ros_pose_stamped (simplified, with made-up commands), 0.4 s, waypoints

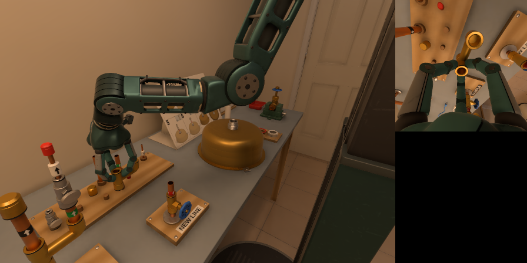R 402 283 129, 2 0 -100, -99 17 -1, 18, tips 0 -16 151, 15 9 152, -16 9 152. Base. Camera -23 510 467, 51 -74 -44, -82 -57 1
pose: {position: {x: 0.4016, y: 0.2831, z: 0.1293}, orientation: {x: -0.644, y: 0.765, z: -0.003, w: 0.008}}
gripper: {position: 0.0179}
thumb: {thumb_x: 0.0000, thumb_y: -0.0161, thumb_z: 0.1509}
index: {index_x: 0.0151, index_y: 0.0087, index_z: 0.1522}
middle: {middle_x: -0.0157, middle_y: 0.0091, middle_z: 0.1518}
base: {forward: 0.0000, left: 0.0000, turn_left: 0.000}

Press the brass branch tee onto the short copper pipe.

pose: {position: {x: 0.2890, y: 0.2467, z: 0.2042}, orientation: {x: -0.644, y: 0.765, z: -0.002, w: 0.002}}
gripper: {position: 0.0346}
thumb: {thumb_x: 0.0000, thumb_y: 0.0159, thumb_z: 0.1279}
index: {index_x: -0.0273, index_y: -0.0148, index_z: 0.1113}
middle: {middle_x: 0.0263, middle_y: -0.0139, middle_z: 0.1119}
base: {forward: -0.0001, left: 0.0000, turn_left: 0.000}
